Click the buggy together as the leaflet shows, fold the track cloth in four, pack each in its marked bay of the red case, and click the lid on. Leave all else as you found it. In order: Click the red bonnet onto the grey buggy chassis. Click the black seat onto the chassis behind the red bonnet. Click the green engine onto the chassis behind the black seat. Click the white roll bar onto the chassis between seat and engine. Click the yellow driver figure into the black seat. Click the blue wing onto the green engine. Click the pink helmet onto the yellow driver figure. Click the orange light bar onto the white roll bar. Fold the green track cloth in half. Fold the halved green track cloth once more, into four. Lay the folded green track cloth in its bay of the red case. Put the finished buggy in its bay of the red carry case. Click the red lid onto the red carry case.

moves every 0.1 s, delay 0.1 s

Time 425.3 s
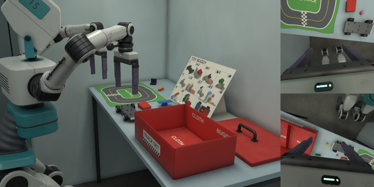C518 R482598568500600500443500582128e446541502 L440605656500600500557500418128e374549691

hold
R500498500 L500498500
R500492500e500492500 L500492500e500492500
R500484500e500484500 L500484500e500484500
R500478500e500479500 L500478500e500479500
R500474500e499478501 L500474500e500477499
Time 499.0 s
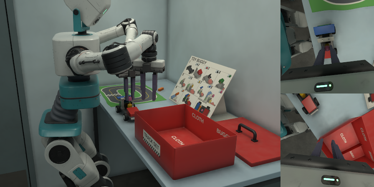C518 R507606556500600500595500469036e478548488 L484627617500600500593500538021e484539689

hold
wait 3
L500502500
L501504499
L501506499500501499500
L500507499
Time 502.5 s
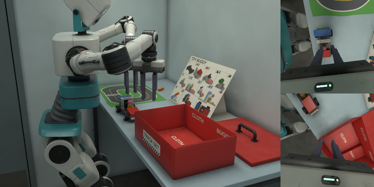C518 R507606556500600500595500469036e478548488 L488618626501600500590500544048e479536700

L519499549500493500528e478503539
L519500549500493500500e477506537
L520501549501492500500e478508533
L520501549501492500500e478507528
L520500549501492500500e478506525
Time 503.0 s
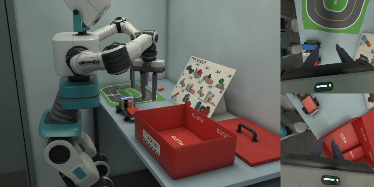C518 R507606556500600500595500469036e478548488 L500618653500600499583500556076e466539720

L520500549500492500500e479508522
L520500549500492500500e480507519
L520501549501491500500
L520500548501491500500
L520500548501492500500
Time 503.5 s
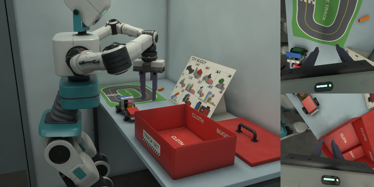C518 R507606556500600500595500469036e478548488 L511618680500600499573501569076e455544731

L520500549501492499500
L520500549501492499500
L520501549500493500500
L520501549500493500500
L520500548501494500500e502502499
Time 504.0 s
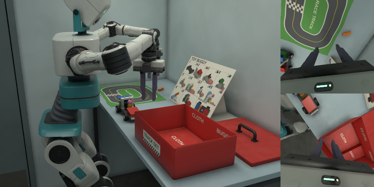C518 R507606556500600500595500469036e478548488 L523618707500600499562501579076e452547734

L520502548501494500500e506500496
L520507546501495499500
L518519542501496499500
L516530536
L511538524
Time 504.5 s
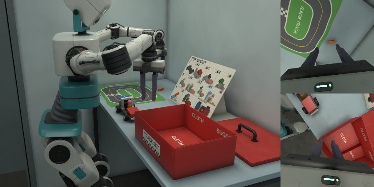C518 R507606556500600500595500469036e478548488 L533626731500600499555501583076e458552731

L506539512
L503531504
L502519500
L501509499
hold
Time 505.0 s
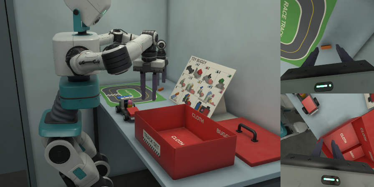C518 R507606556500600500595500469036e478548488 L534640734500600499555500583076e460558730

L500500500500499500500
hold
hold
L501504497
L501508495
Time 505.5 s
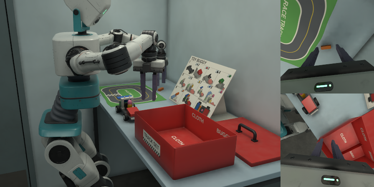C518 R507606556500600500595500469036e478548488 L534640734500600499555500584076e460559730

L501515495501501500500
L501520496
L500517497
L500511499500500500460
L500505500500500500460
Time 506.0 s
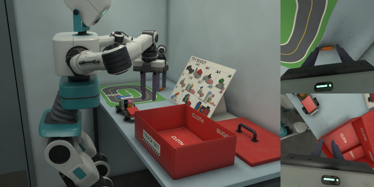C518 R507606556500600500595500469036e478548488 L535648732500600500555500583076e462562729

L500502500500500500460
hold
L500500500500500500460
L500500500500500500490
L500500500500500500490
L500500500500500500490
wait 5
L500494500
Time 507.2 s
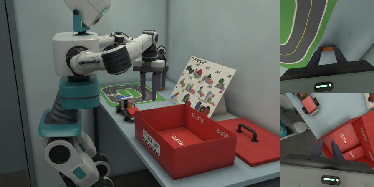C518 R507606556500600500595500469036e478548488 L535649732500600500555500583051e462562729

L500486500
L500472500500501500500
L500460499500502500500
L498453497500504500500
L495453491500505500500e493478503
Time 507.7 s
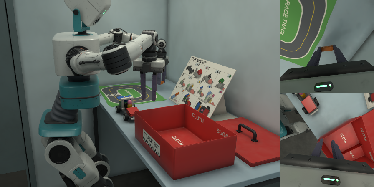C518 R507606556500600500595500469036e478548488 L534632731501600500558499581051e459555730

L488464477499505501500e490479504
L481479463499506501500
L478491455500507501500
L477497453500507500500
L477500452499507500500
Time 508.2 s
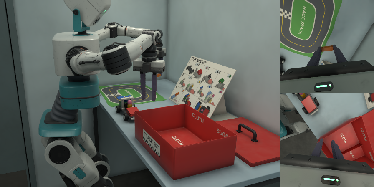C518 R507606556500600500595500469036e478548488 L525621712501600501568499574051e452548734

L477500452499507501500
L476501452499508501500
L477501452499508501500e503494497
L477500452499508501500e506493495
L477500452499508500500e510494492
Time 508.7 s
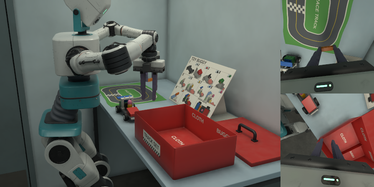C518 R507606556500600500595500469036e478548488 L511621686500600501578499563051e453545733

L477500453499508500500e512494490
L477500453499508501500
L477500452499508501500
L477500452500508500500
L477500453500508500500
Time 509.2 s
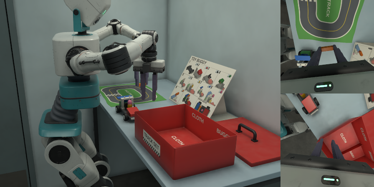C518 R507606556500600500595500469036e478548488 L498621660501600501586499550051e462542725

L477500453499507500500
L477500452499506501500e524490470
L476500453499505501500
L478500456499505500500
L481500462499504500500
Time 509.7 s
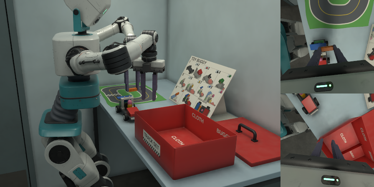C518 R507606556500600500595500469036e478548488 L485621635501600500592499540051e475537707

L487500472
L492500482499501500500
L496500492
hold
hold
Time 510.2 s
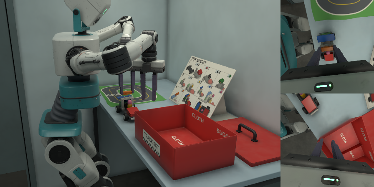C518 R507606556500600500595500469036e478548488 L480621626501600500592500538051e479536699

hold
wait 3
L500502500
L500504500501501500500
L499507500501501501500
L500508500
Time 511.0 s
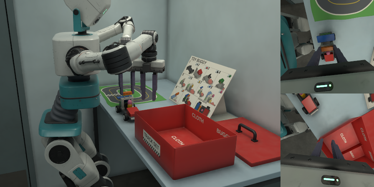C518 R507606556500600500595500469036e478548488 L480623626500600500593500537051e479537699

L500507500
L500506500
L499506500
L500507500
L500508500
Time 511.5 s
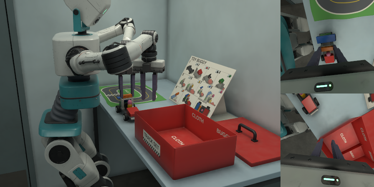C518 R507606556500600500595500469036e478548488 L480626626500600500593500537051e480539698

L500512501
L499514501
L499516501
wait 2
L500509501
L500502501500500501513
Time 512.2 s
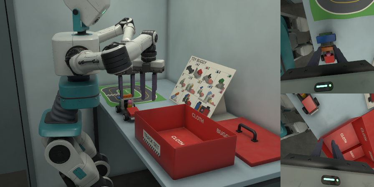C518 R507606556500600500595500469036e478548488 L480626626500600500593500537051e480539698

L500500501
hold
L500500500
hold
hold
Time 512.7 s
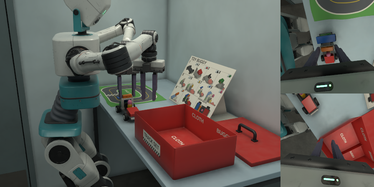C518 R507606556500600500595500469036e478548488 L480626626500600500593500537064e480539698

hold
L500496500
L500491500
L500483500e495488501
L500478500
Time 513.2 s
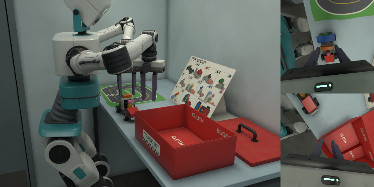C518 R507606556500600500595500469036e478548488 L480622626500600500593500537064e479536699

L500482500
L500489500
L500495500
L500498500
hold
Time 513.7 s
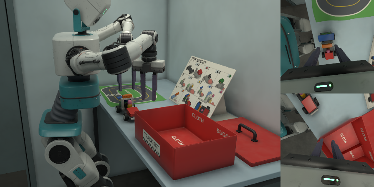C518 R507606556500600500595500469036e478548488 L480616626500600500593500537064e478534699

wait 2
B499500504
B498500511
B498500518
B498500525
L500500501 B497500533
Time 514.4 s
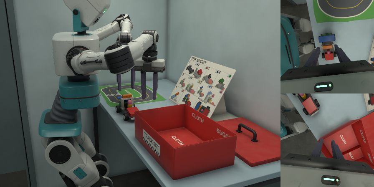C518 R508606560500600500596500472036e483548491 L479616628500600500591500541064e472534703

R500500501 B496500540
B495500546
B495500551
B494499557
B494499563
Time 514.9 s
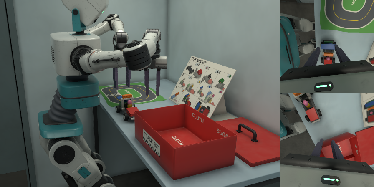C518 R513606577500600500599500489036e501548506 L472616639499600500583500556064e451534712

R500500500 B493500568
B493500571
R500500501 B493499574
B492499577
B492500580
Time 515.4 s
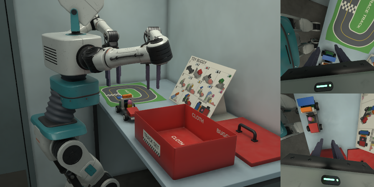C518 R513606604500600500599500516036e522547533 L457616653499600500565500576064e417534717

B492500582
B492499582
L500500500 B492499582
B492499581
B492500580
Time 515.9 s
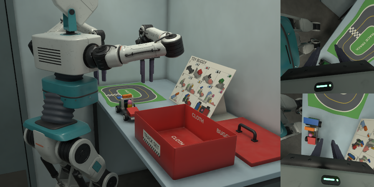C518 R505606635500600500589500546036e535547570 L436616664499600500538500593064e378534712

B492500578
B492499576
B493499573
B493500569
B494500564
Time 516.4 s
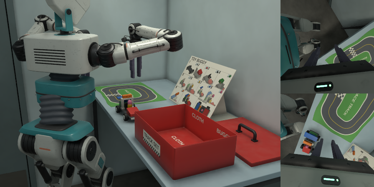C518 R489606660500600500571500570036e536547606 L415616667500600500509500600064e345534697

B494500559
B494499554
B495500548
B496500541
B497500535
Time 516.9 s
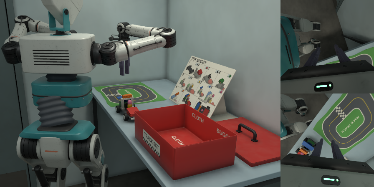C518 R473606674500600500555500583036e532547630 L399616666500600500488500599064e326534681

R501500500 B497500528
L501500500 B498500521
B499500513
R501500499
B494500495
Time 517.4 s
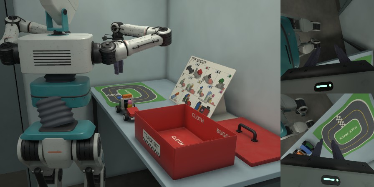C518 R466606679500600500548500588036e529548637 L393616665500600500480500598064e320534675

B484500481
B471501465
L501499498 B459502451
B450502440
R501500498 L501500499 B445503433
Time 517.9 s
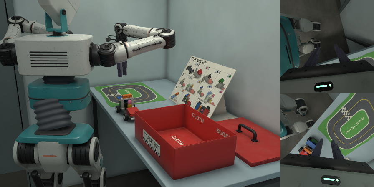C518 R476606655500600500558500581036e533548601 L401616651499600499492501600064e332534669

R501500499 B443504431
B444504433
B449503438
B457502447
L500500501 B467501459
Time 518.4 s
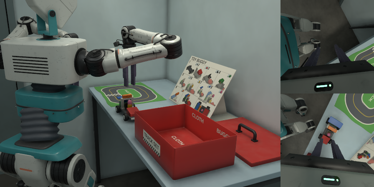C518 R485606604500600500577500564036e527548538 L412616618499600500517500599064e350534654

B479501474
R499500502 B492501489
L499501502 B507500492
B521499481
B534499466
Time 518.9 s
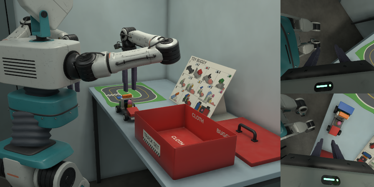C518 R487606591500600501582499558036e526548527 L415616611500600500525500597064e356534655

L502500500 B545498453
R501501500 B554497445
B559497440
B560497438
B557497440
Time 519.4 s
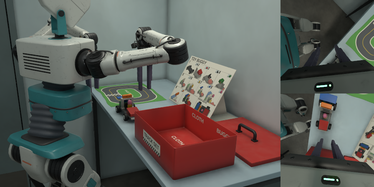C518 R509606595500600500591500541036e534548524 L442616629499600500543500590064e396534684

B551497446
B543497456
B531498467
B518500481
R498499500
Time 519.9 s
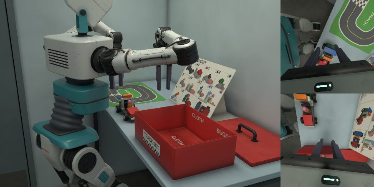C518 R528606594500600500597500524036e540548520 L469616639499600500558501581064e428534700

L498500500
hold
R501500500
hold
hold
